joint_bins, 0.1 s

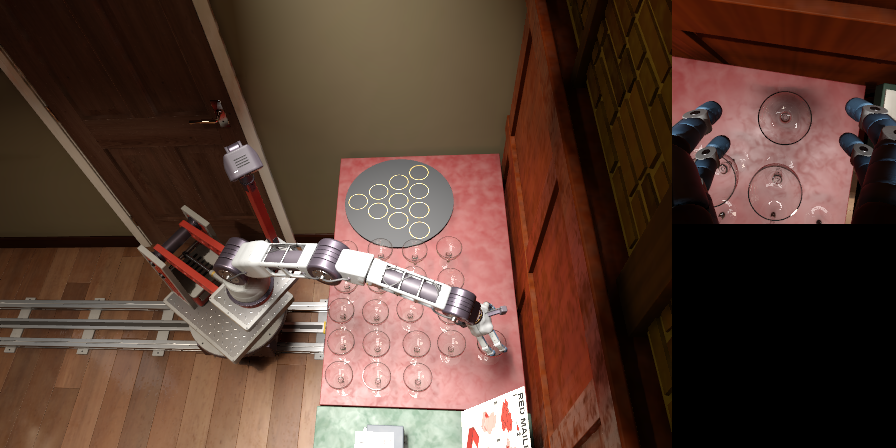R joints -17 56 43 15 60 56, 1103 304 212, 29 33 -90, 72 -69 -2, 112, tips 18 -64 147, 18 64 147, -18 63 147, -18 -63 147. Torso joints 312. Base. Camera 1355 -383 1852, -45 36 -82, 76 64 -13

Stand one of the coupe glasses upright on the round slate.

126 128 138 122 114 142 225 128 128 128 128 128 128 128 128 128 128 128 128 128 128 128 128
